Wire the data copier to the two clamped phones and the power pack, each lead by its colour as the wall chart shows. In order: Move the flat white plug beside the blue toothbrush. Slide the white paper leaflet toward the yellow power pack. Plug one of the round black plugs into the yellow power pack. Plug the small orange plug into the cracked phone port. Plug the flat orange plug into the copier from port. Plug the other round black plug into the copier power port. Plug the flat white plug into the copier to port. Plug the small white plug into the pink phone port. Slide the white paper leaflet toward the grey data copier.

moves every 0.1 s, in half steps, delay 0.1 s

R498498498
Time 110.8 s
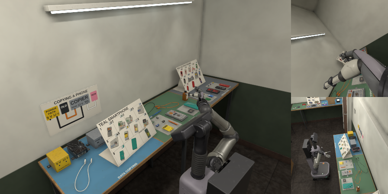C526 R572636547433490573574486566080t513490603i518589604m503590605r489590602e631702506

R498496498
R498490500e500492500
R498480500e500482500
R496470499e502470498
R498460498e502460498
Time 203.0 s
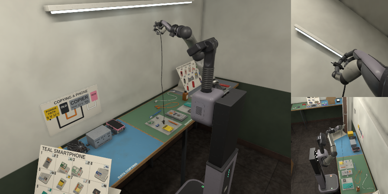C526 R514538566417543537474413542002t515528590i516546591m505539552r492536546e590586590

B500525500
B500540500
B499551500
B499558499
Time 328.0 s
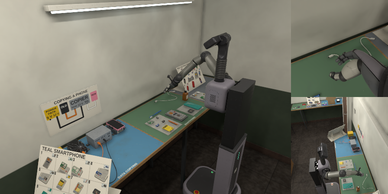C526 R535695675437568462488540591029t513516604i520558605m505559605r492533555e622612654

R454526547539440494500t501513498i499494499m500494499r500500499
R454526543540440492500t499496502i501505501m500504502r500500501
R457528541540442491500
R459530538540442489500t499494501r500500501
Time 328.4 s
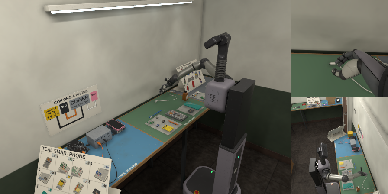C526 R528700682453578459459521589015t513526603i519554605m505554604r492534554e623627661

R460530534541444487500m500502500
R462528530538448488500
R467526525534456490500
R477520516528466492500
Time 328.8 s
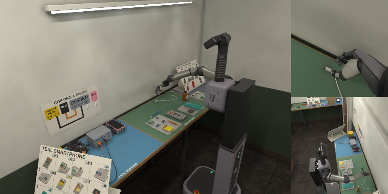C526 R522705689472590467432506573025t512520604i520559606m505559605r492534555e616643660

R486512510519478495500
R493504503511488498500
hold
hold
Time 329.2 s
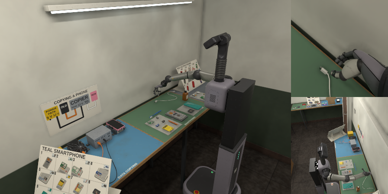C526 R519709693481595475420500561026t512520604i520559606m505559605r492534555e610649657

hold
R499506494t500499500i500501500m500501500
R497516491500502500500
R492532485500504500500
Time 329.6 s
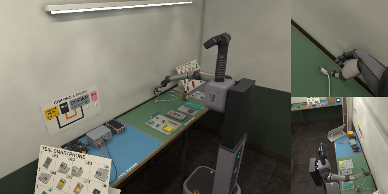C526 R518710692481595475420500560027t512520604i520559606m505559605r492534555e610650657

R491546482500506500500
R491552480
R493552483502504500500
R494544487
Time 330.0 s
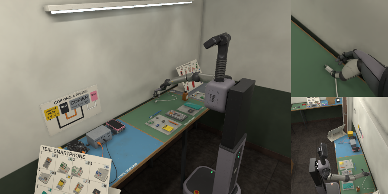C526 R517718690480595475422500563027t512520604i520560606m505560605r492534555e608653655

R495536491
R497524493500502500500
R497516495
hold
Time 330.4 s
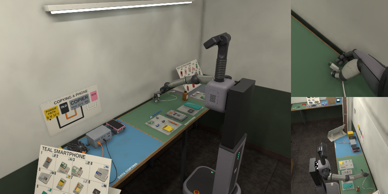C526 R516724689480595476423500563027t512520604i520560606m505560605r492534555e606657653

hold
hold
Rt500504500i500495500m500497501
Rt500505500i500494500m500496501
Ri500494500
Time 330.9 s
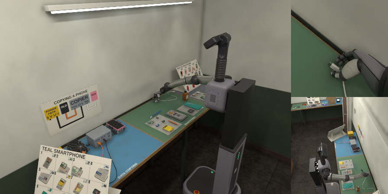C526 R516724689480595476423499564026t512520604i520559606m505559605r492534555e605658652

Rt500504500i500494500m500495500
Rt500503500i500494500m500494500
Rt500504500i500494500
Rt500504500i500493500m500495500
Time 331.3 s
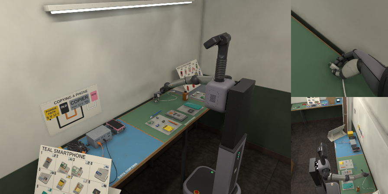C526 R516724689480595476423499564014t512526604i520551606m505554605r492534555e605658652

Rt500504500i499493500m500495500
Rt500504500m500495500
Rt500499500i499498499m500495500
Rm500495500
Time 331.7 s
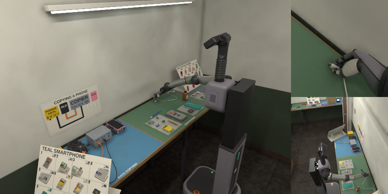C526 R516724689480595476423499564005t512528605i520545606m506548605r492534555e605658652

Rt501502499i500498499m500499500
Rt501509498i499495499
Rt501513496i499493498m499499498r500500497
Rt501513496m499497498
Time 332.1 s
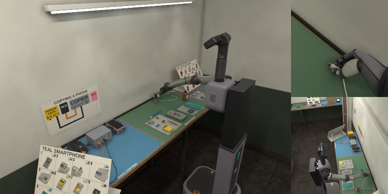C526 R516724689480595476423500564004t512528605i520544606m506546605r492534555e605658652

R501502496i498493497
Rt502511497r500500498
Rr500500498
hold
Rr500500498
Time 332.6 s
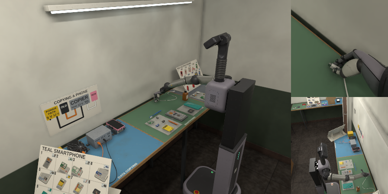C526 R516724688480595476423500564003t512529604i520544606m505547604r492534550e605658652

hold
Rr500500498
Rt502513496i498492497m500495498r500501498
R501494496t503519493i497489496m500493497
R501486496m500492497
R500466498t503516494m499493497r500501499
R502446498502500502500t503514496i497491497m499495498
